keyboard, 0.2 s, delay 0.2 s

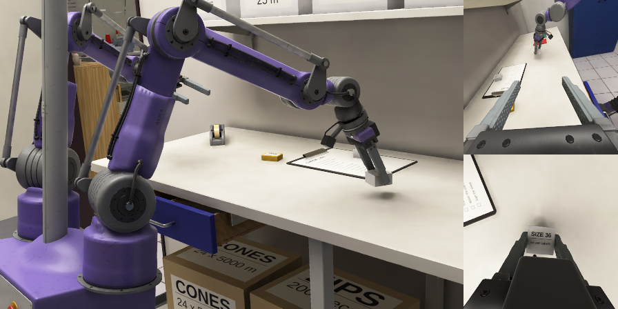R 330 412 1305, 40 91 12, 27 1 -96, 47. L -123 235 1650, 73 31 -61, -67 14 -73, 80. Camera 1324, -2 25 97, 100 7 0

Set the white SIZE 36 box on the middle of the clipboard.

R> a1 r5 w47 q6 x2
